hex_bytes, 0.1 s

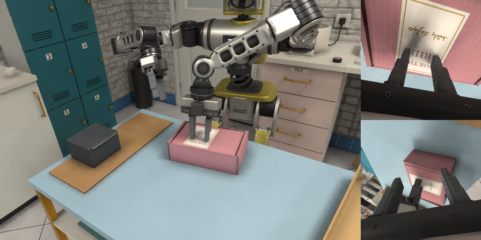R -92 370 801, 16 81 -56, 23 52 82, 60. L 31 454 674, -8 98 -20, 92 0 -39, 35. Base. Camera 534, -3 50 86, 100 6 0

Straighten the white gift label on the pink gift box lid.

8077FF7F68008008007357FB8047F1800800800AE7800800800
